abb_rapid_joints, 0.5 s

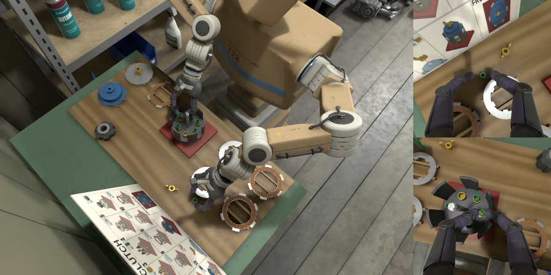R joints 141 -1 -104 109 -65 7 -81, 423 -21 99, 49 11 -87, 22 -98 0, 9, tips 0 -13 145, 0 12 146. L joints 131 30 -123 86 -50 15 -147, 584 229 78, 44 -23 -87, -47 -88 -1, 31, tips 0 24 146, 0 -24 146. Torso joints 293. Base. Camera 731 404 970, -32 -30 -90, -72 70 2
T_ROB_R: MoveAbsJ [141.1,-0.7,-104.3,108.8,-65.5,7.3,-80.9], vmax, fine, tool0;
T_ROB_R: g_MoveTo 8.8;
T_ROB_R: Set_thumb [0.0,-13.0,145.3];
T_ROB_R: Set_index [0.0,12.4,146.3];
T_ROB_L: MoveAbsJ [130.8,30.4,-123.1,85.7,-49.7,15.3,-147.1], vmax, fine, tool0;
T_ROB_L: g_MoveTo 30.8;
T_ROB_L: Set_thumb [0.0,23.8,146.0];
T_ROB_L: Set_index [0.0,-23.5,146.5];
Set_torso [293.1];
Set_base [0.0,0.0,0.0];

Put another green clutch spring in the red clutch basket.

T_ROB_R: MoveAbsJ [139.7,-1.3,-105.0,109.4,-65.1,5.5,-80.1], vmax, fine, tool0;
T_ROB_R: g_MoveTo 0.0;
T_ROB_R: Set_thumb [0.0,-6.4,142.6];
T_ROB_R: Set_index [0.0,1.9,142.4];
T_ROB_L: g_MoveTo 30.9;
T_ROB_L: Set_thumb [0.0,23.2,146.0];
T_ROB_L: Set_index [0.0,-23.6,146.4];
Set_base [0.0,-0.1,0.0];
